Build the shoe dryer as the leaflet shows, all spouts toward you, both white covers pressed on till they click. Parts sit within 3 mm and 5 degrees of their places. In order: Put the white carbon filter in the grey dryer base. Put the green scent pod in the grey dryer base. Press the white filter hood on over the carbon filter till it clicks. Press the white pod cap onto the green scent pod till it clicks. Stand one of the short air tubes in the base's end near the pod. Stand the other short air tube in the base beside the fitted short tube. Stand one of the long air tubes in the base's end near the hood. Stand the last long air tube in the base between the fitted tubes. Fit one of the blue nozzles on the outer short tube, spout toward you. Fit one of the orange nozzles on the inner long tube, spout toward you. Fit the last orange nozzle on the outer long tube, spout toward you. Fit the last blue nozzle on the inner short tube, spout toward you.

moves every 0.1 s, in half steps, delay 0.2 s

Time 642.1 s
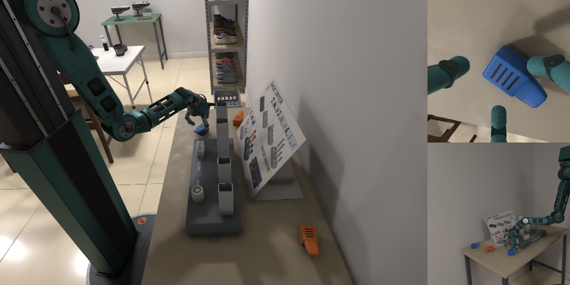C539 R477662483506595529446528421067t500458653i536521653m464521653e419605405

R500520500t500505500i495497500m505497500
R500512500t500505500i495497500m505497500
Rt500505500i495497500m505497500
R500502500t500505500i495497500m505497500
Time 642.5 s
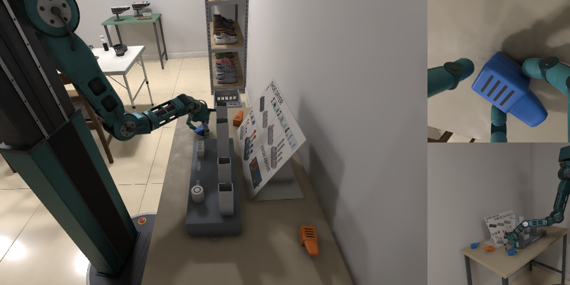C539 R477667483506595530446528421054t500464653i530517653m469518653e420604405

Rt500505500i495497500m505497500
Rt500505500i500500499m500500499
Rt500503499i495497498m505497498
Rt500506497i489494496m511494496
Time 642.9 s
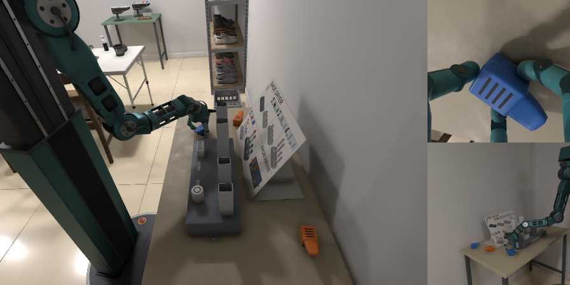C539 R477667483506595530446528421045t500469653i527516653m473516653e420604405

R500496500t500509496i484491494m516491494
R500472500502500496500
R500444498506500494500
R500418494512500490500i485492494m515492494
